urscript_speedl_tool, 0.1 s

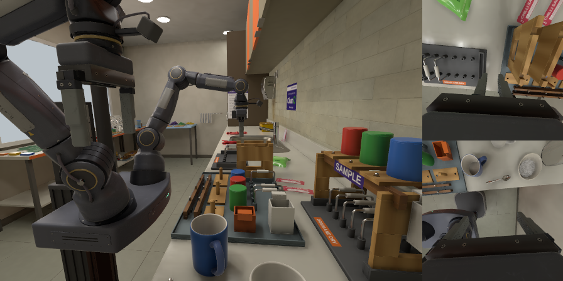R -166 37 320, 0 100 0, -13 0 -99, 110. L 143 144 959, 0 100 0, -13 0 -99, 24. Base. Camera 341, -1 18 98, 100 3 0

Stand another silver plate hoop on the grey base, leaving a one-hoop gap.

speedl(in_tool([0.000, 0.000, 0.000, 0.00, 0.00, 0.00]), a=5) # right
rq_move(0) # right
speedl(in_tool([0.054, 0.230, -0.025, 0.00, 0.00, 0.00]), a=5) # left
rq_move(200) # left
set_base([0.000, 0.000, 0.00])
